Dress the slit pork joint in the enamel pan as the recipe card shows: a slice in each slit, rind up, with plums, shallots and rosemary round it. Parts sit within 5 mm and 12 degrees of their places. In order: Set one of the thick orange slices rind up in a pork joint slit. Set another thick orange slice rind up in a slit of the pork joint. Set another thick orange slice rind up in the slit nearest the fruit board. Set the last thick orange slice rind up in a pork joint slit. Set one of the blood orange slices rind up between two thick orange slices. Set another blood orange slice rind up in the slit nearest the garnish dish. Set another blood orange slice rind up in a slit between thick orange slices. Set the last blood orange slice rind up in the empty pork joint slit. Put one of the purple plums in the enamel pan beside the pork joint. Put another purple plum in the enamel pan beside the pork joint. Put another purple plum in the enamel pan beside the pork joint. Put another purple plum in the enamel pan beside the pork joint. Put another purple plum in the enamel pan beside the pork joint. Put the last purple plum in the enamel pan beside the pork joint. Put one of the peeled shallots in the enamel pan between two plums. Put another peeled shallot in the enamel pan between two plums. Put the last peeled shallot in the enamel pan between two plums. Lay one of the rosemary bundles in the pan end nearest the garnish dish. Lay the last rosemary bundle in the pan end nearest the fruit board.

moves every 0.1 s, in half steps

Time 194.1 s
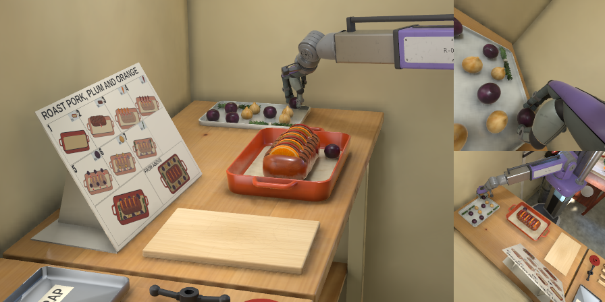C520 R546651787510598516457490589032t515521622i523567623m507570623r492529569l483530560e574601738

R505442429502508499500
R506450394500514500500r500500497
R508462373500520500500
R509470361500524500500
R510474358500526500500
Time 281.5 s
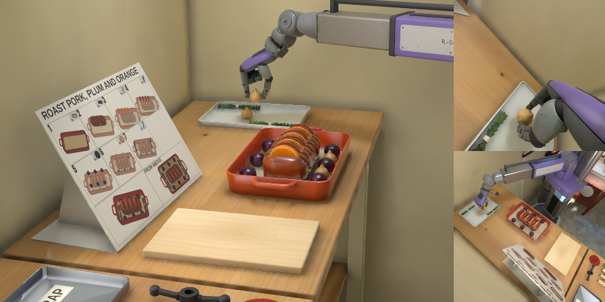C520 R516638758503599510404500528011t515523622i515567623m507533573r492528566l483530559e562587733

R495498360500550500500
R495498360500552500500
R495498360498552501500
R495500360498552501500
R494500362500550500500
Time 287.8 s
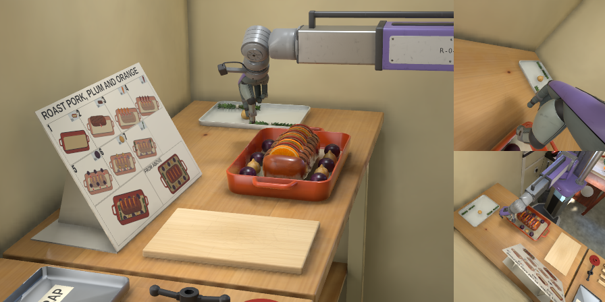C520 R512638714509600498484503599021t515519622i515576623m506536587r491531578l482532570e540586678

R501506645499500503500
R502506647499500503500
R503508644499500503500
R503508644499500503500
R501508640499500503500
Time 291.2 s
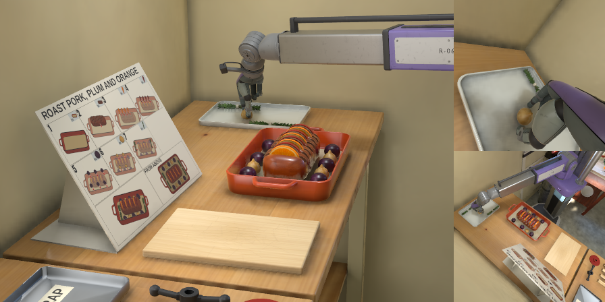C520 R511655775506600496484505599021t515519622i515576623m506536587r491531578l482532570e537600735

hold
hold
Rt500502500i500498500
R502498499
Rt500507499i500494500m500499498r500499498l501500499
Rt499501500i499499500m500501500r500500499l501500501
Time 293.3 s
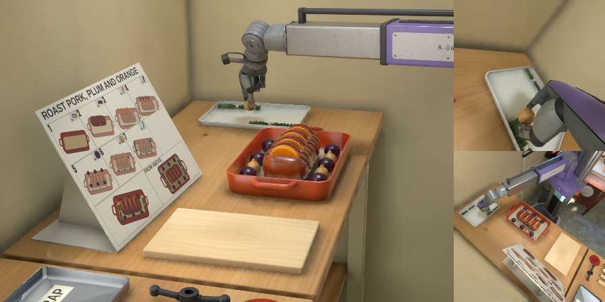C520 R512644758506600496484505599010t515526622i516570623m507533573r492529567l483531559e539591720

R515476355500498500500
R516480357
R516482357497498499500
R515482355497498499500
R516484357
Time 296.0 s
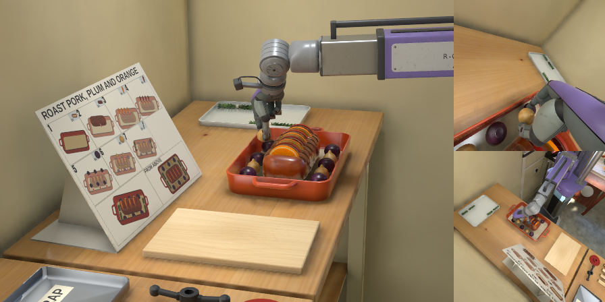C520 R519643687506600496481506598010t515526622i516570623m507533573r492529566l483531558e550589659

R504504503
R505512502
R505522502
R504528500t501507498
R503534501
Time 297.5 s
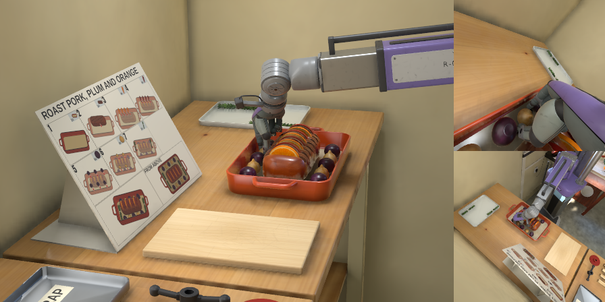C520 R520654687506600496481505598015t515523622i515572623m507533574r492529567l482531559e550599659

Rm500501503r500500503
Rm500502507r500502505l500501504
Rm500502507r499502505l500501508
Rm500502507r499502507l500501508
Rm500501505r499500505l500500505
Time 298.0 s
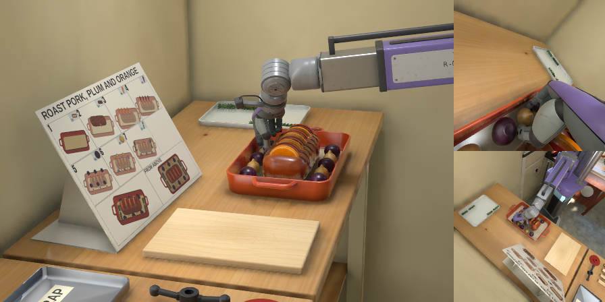C520 R520654687506600496481505598017t515522622i515573623m507535583r491531576l482532567e550599659

Rm500501504r500500502l500501504
Rm500501503r500500501
Rr500500501
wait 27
R503484501
R503468501
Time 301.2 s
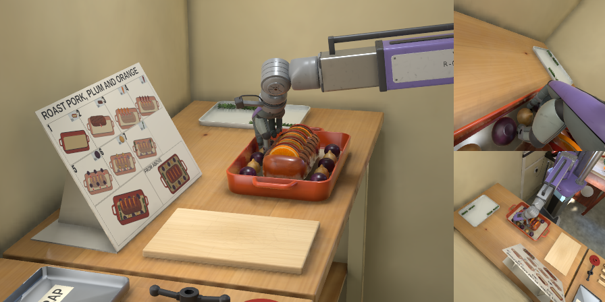C520 R520653687506600496481506598017t515522622i515573623m507536586r491531578l482532570e550598659

R503442501
R501422502
R503408501
R503410501
R503426501
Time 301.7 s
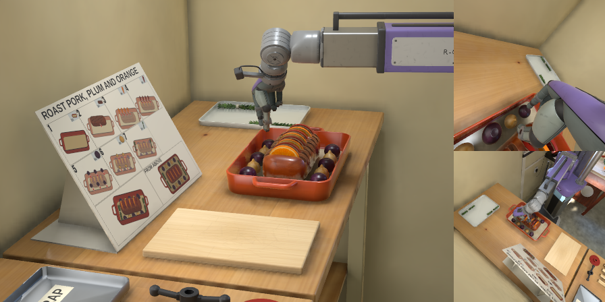C520 R520637687506600496481506598017t515522622i515573623m507536586r491531578l482532570e551583659

R503450501
R503474501
hold
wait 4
Rt500499500i500501500
Rt500494501i501508500m499504508
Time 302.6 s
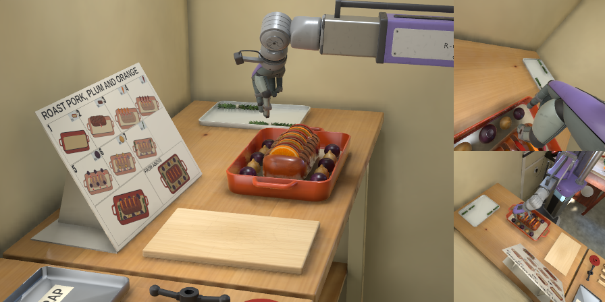C520 R520628687506600496481505598017t515522622i515573623m507536586r491531578l482532570e551577659

Rt500483502i503518499m498517524
Rt500478501i504521498m499547535
Rt500478499i505521496m500556527
Rt500483498i506515496m502545512
Ri504508498m501528501
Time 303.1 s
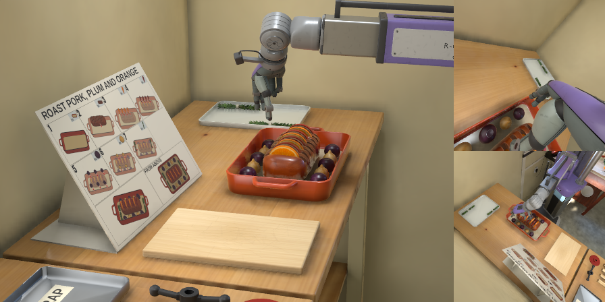C520 R520628687506600496481505598086t515495623i521601620m506592624r491531578l482532570e551577659

Rt500495499
hold
R503500505t500503500i500498501m500496500
R507502517501500502500t500507500i500494502m500491500
R513506536501504502500t500510500i500492502m500488500
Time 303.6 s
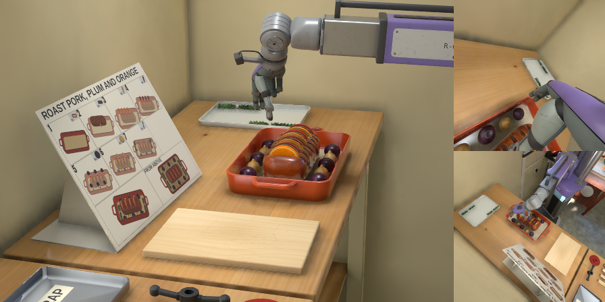C520 R520628688506600496481505598091t515494622i523601620m506599623r491531578l482532570e551578660

R522512561502510504500t500510500i500490503m500488500
R530520584502518508500t500511500i500490502m500489500
R537524603503526510500t500511500i500492501m500489500
R541526614503530510500t500510500i500492501m500489500
R542528620504532512500t500508500i500491500m500489500
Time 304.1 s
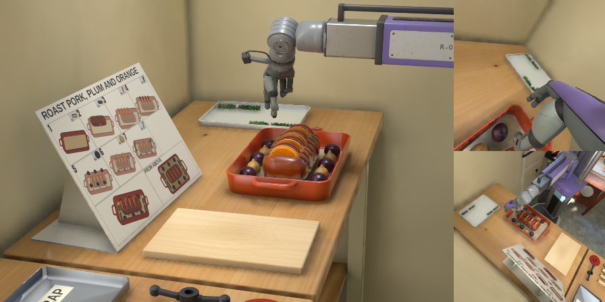C520 R526633706500600496495504600061t515509622i523588623m506583623r491531578l482532570e556583676

R542528620504530512500t500506500i500490500m500489500
R541530619506530511500t500505500i500490500m500495500
R540530617507530510500t500506500i500490500m500495500
R536530605507528508500t500507500i500495500
R533530591506524506500t500507500i500495500
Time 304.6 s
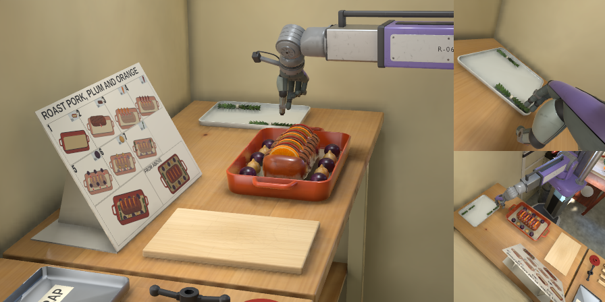C520 R536642739490600502523501597036t515520622i523572623m506570623r491531578l482532570e561590698

R524526569505514504500t500497500i500498500
R517524548504508503500t500503499i500494500m500496499r500500497l501500499
R510518527t500502500i500499500m501500500r500500499l500500501
R507512512t500503500i500499500m500499500
R505506504t500503500i500502500m500502500r500500501
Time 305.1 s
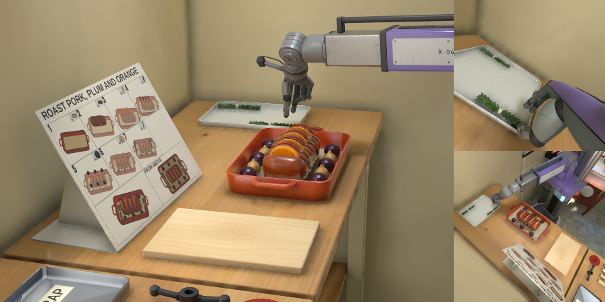C520 R540647750488599504530499595029t515524622i523568623m506568623r491531578l482532570e562596707

Rm500501500
hold
hold
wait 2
R504504507498500501500
R506512511
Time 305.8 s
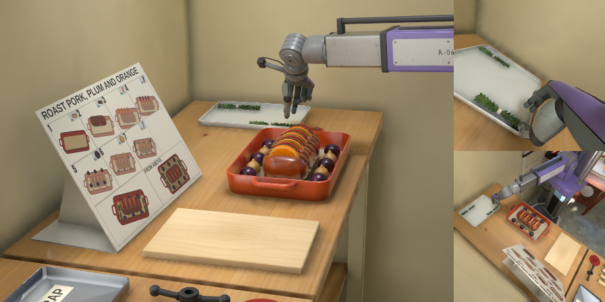C520 R540648751488599504530500595028t516526622i523569623m506569623r491531578l481532571e562596707

R505522509
R502528504
R501526502
R503520501
R504510503
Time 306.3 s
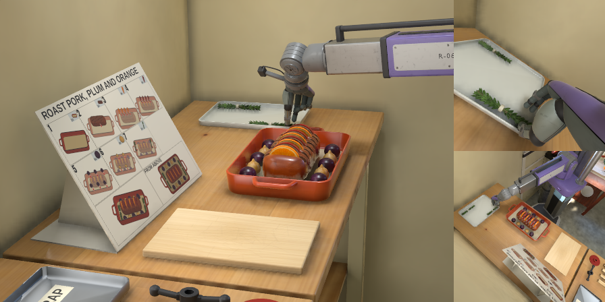C520 R540655752488599504530500595028t516526622i523569623m506569623r491531579l481532571e563601709

R504502507
R503498510t499500500
R503498510
R506498511
R506498511
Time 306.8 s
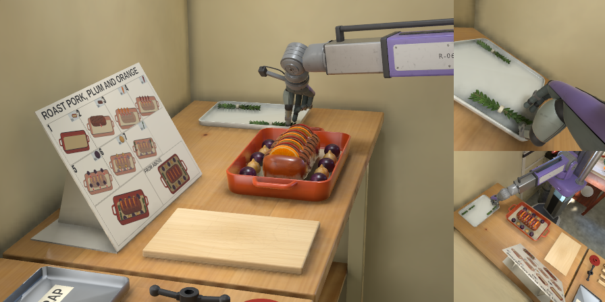C520 R541655754488599504530500595028t515526622i523569623m506569623r491531579l481532571e563602711

hold
R503498501
R501498493
R499500489
R500506491
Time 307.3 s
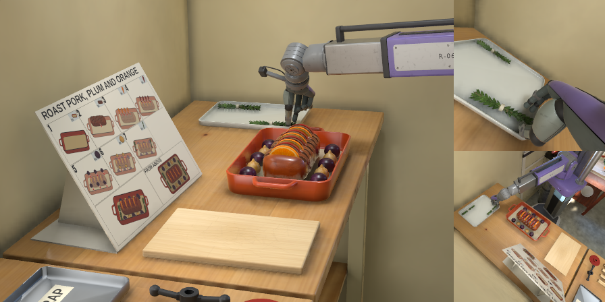C520 R541655753488599504530500595028t515526622i523569623m506569623r491531579l481532571e563602710

R501508497
R502506499
R502504499
R502502499
Rt500503500i500495500m500497500
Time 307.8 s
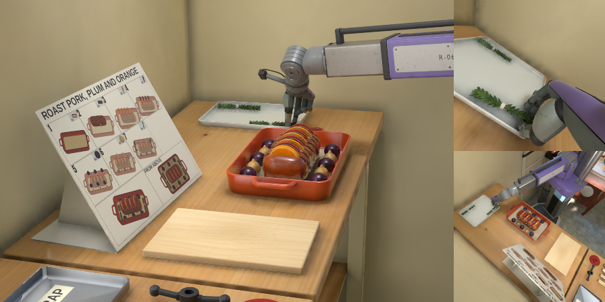C520 R541657753488599504530500595027t515527622i523569623m506569623r491531579l481532571e563603710

Rt500504500i500494500m500495500
Ri500493499
Rt500504500i500493499m500495500
Rt500503500m500495500
Rt500503500m500495500
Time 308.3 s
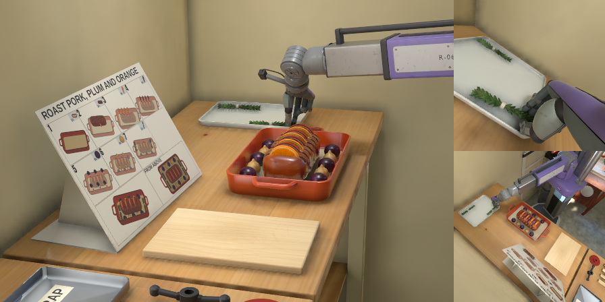C520 R541657753488599504530500595015t515531622i524560622m506562623r491531579l481532571e563603710

Rt500499500i500497499m500501500
Ri500496499
Rt500502499i500501500m500498499
Rt501509498i500499500m500494499r500500498l501500499
Rt502515495i499496499m500491497r500499496l502499496
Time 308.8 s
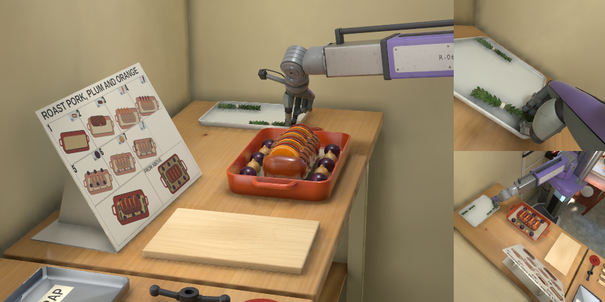C520 R541657753488599504530500595013t515532622i524559622m506561623r491531578l482532570e563603710

Rt502516495i499493498m499491497
Ri498493498r500499496l502499496
Rt501514495r500499496l502500496
Ri499493498r500499496l501500496
Rr500499496l501499496
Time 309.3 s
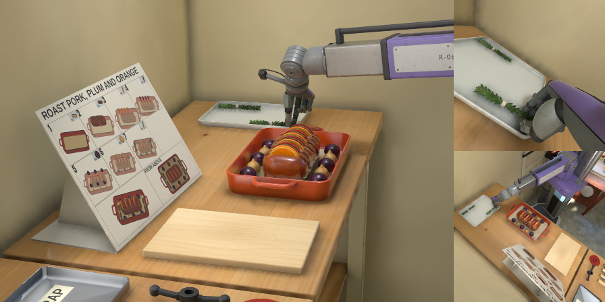C520 R541656753488599504530500595011t516533621i523559622m506560623r492530572l483531563e563603710

Rr500499496l501499496
Rt500514495r500499496
Rr500499496l500500498
Rr500499496l500501498
R502500499
Rr500500496l500501499
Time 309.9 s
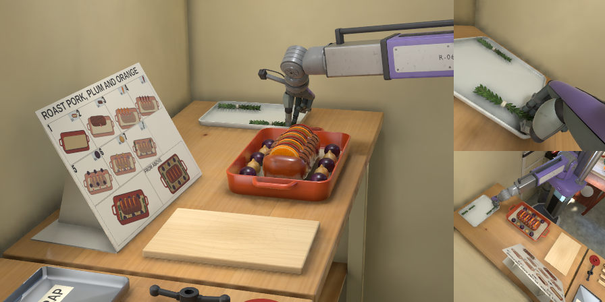C520 R541657753488599504530500595011t515533621i524558622m506560623r492528567l483531557e563603710

hold
hold
R502484499
R503464494
R510442467497500495500
R519428438496502488500
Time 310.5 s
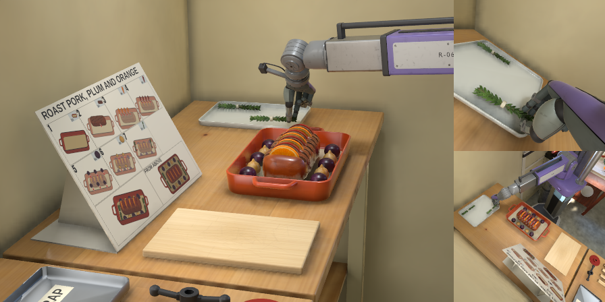C520 R541651751489599503530500595011t515533621i524558622m506561623r492528565l483531557e563598708

R528426405495504482500
R535432388495504478500
R537438375493506474500
R538444373491506475500
R538458373492506477500
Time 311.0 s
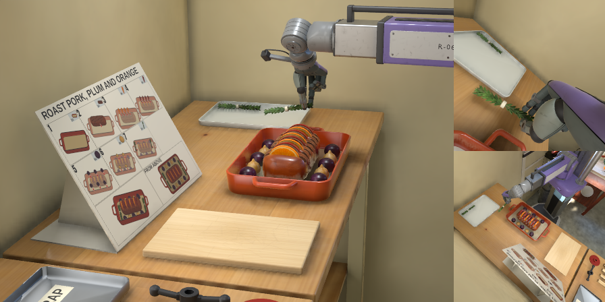C520 R550634723507600499534498594011t515533621i524558622m506561623r492528565l483531557e564584686

R537474380493504479500
R530498404494504485500
R521518434
R513528466
R506524485t500513496m500491496r500501498
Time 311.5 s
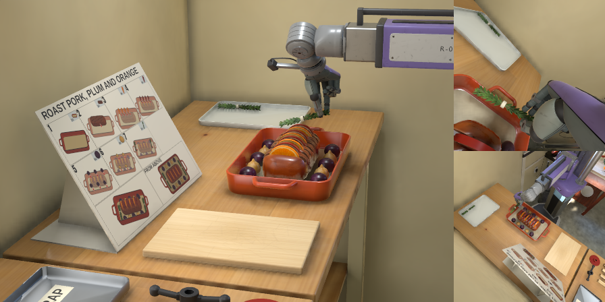C520 R557634701517598496536498593011t515533621i524558622m506561623r492528565l483531557e566585670

R503514496
hold
hold
hold
hold
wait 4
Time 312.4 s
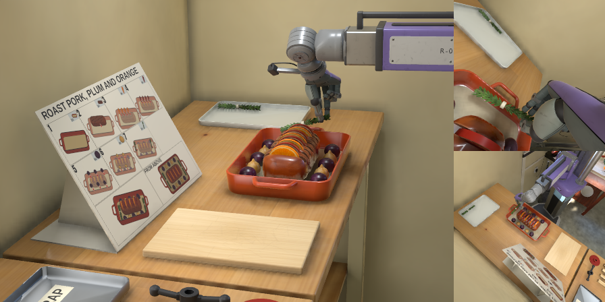C520 R557636701517598495536498593011t515533622i524558622m506560623r492529564l483531557e566586669

R497504499503502494500
R493510499508504489500
R493520499507504492500
R499526498
R502526499
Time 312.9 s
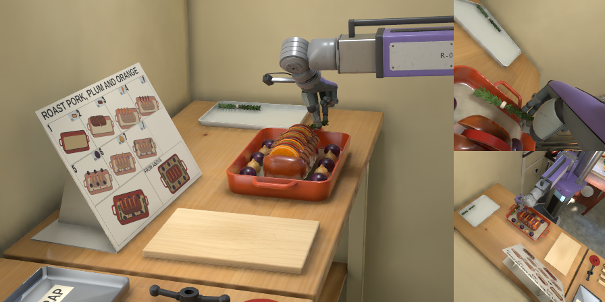C520 R556641700522597499538493592011t515533622i524558622m506560623r492529564l483531557e562591668

R503526501
R501522502
R501516502t500511497i499495499m500494498
R503508501t500504499i500498500m500498499r500500499
Rt500499500i500501500m500501500r500500499l500500499
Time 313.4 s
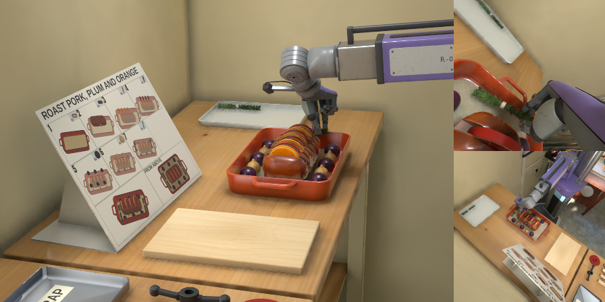C520 R556645701522597498538493592012t515532622i524558622m506561623r492529564l483531557e562595668

R503500501r499500500l500500499
Ri500503501m500501500r499500500l500500501
Rt500500499i500504501m500501500r500500501l500500501
Rt500498500i500502500m500502500r501500500
Rt500498500i500502500m500503500r500500503l501499504
